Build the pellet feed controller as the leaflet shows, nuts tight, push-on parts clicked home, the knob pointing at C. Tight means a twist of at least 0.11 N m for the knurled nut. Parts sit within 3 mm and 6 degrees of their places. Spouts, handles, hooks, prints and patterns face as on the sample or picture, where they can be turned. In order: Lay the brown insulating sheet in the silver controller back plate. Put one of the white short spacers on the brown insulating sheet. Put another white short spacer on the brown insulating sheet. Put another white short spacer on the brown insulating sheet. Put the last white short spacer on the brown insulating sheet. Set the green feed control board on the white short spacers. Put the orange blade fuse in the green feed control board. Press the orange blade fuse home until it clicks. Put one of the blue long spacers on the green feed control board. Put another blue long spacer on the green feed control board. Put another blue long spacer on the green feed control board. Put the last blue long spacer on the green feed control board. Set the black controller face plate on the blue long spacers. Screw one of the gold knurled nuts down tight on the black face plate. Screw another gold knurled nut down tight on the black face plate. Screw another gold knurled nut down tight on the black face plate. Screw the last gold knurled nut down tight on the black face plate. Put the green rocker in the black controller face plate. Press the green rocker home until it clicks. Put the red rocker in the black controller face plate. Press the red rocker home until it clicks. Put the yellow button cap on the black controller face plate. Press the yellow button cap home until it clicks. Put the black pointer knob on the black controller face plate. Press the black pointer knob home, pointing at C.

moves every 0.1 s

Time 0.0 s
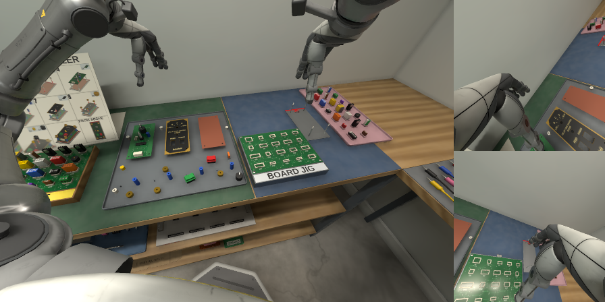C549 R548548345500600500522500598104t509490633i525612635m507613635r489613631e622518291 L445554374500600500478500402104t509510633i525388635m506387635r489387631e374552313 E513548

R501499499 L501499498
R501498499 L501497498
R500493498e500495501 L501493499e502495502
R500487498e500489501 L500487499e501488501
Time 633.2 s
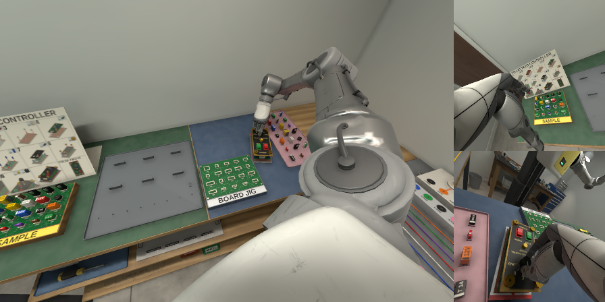C549 R544642405498600496460496408008t516533634i517566635m507549568r488547560e571550362 L351555274500600500563500423104t509510633i525388635m506387635r489387631e355553180 E461548

Rt500513496
Rt500514496
Rt500514496
Rt500507498i501493498
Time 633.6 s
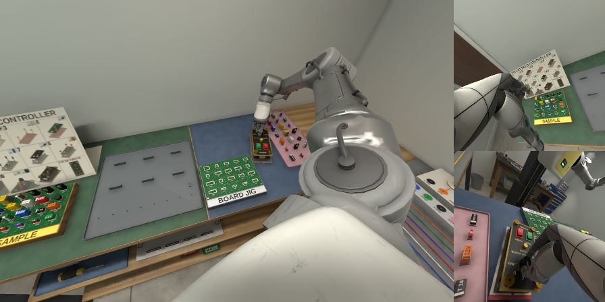C549 R544642405499600496461496408008t516533634i517566635m507549568r488547560e571550362 L351555274500600500563500423104t509510633i525388635m506387635r489387631e355553180 E461548

Rt500499500i500499500
Ri500501500
hold
Rt500499500i500501500
Ri500501500
R500498499t499495500i499505500m500500501
Rt499492500i500510500m500500502r500498505
Rt498490500i500512500m500499507r501497507
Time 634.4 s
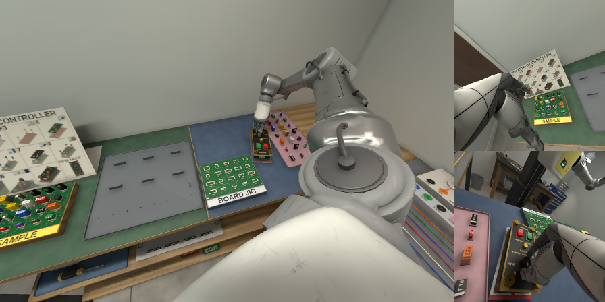C549 R544642405499600496461496408018t515527634i516572636m507549569r488547561e571550362 L351555274500600500563500423104t509510633i525388635m506387635r489387631e355553180 E461548

Rt498489500i500512500m500499505r500499507
Rt499491500i500509500m500500507r500499506
Rt499495500m500500506r500499505
hold
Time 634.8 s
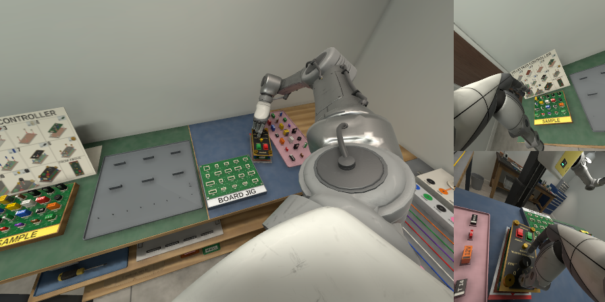C549 R544641405499600496461496408034t513516634i516585636m507548577r489544570e571550362 L351555274500600500563500423104t509510633i525388635m506387635r489387631e355553180 E461548

Rm500499503
hold
Rm500500501
R500495498
R500489498
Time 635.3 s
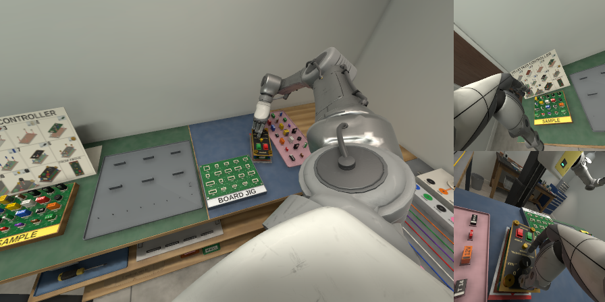C549 R544641405499600496461496408035t513515634i516586636m507547580r489544571e571549362 L351555274500600500563500423104t509510633i525388635m506387635r489387631e355553180 E461548

R500480498e500487499
R500471498e502482499
R501463497e505477497
R501458495
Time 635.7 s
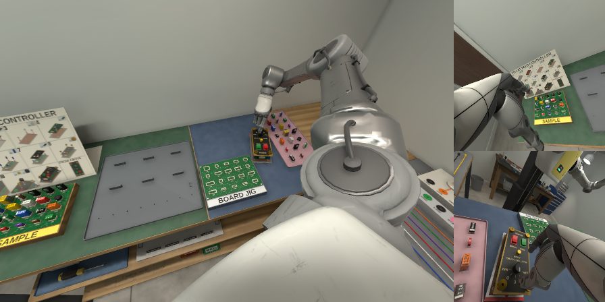C549 R544630405498600496461496408035t513515634i516586636m507547580r489544571e574541361 L351555274500600500563500423104t509510633i525388635m506387635r489387631e355553180 E461548

R502459493
R502464492
R502471493
R501478494
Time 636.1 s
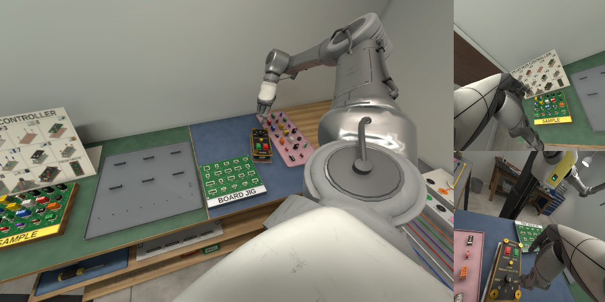C549 R545615402499600497461496408035t513515634i516586636m507547580r489544571e580532357 L351555274500600500563500423104t509510633i525388635m506387635r489387631e355553180 E461548

R501485495
hold
hold
R500499499
